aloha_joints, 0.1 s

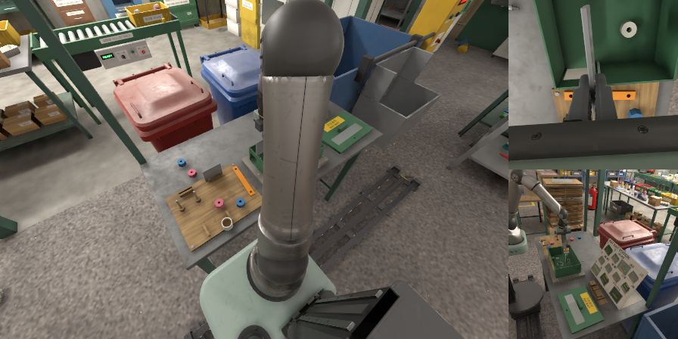R joints 34 18 0 115 0 47 56, 409 -248 177, 0 0 -100, -100 0 0, 4. Torso joints 528. Base. Camera -8 107 722, 48 -34 -80, -58 -82 0
[0.587, 0.322, -0.003, 1.999, 0.000, 0.824, 0.980, 0.04, 0.528, 0.000, 0.000, 0.000]

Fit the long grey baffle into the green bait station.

[0.608, 0.334, -0.014, 1.978, 0.001, 0.830, 0.948, 0.00, 0.528, 0.000, 0.000, 0.000]
